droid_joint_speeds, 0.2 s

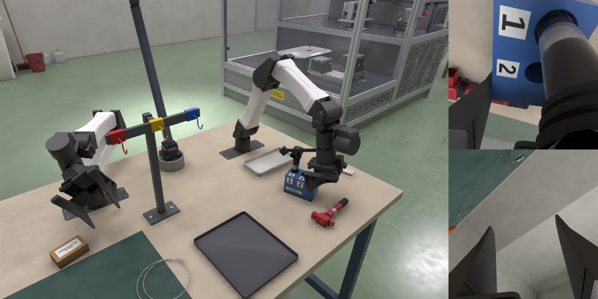R joints -35 -83 169 23 54 18, 270 -309 963, 97 5 -25, 7 88 47, 75. L joints 0 24 90 57 93 20, 434 298 901, 15 6 -99, -35 94 0, 60. Camera 920 -380 1493, -71 49 -51, 57 82 -1

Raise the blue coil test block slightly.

[0.00, 0.00, 0.00, 0.00, 0.00, 0.00, 0.00, 0.00, 0.00, -0.15, 0.25, 0.00, 0.00, 0.34]
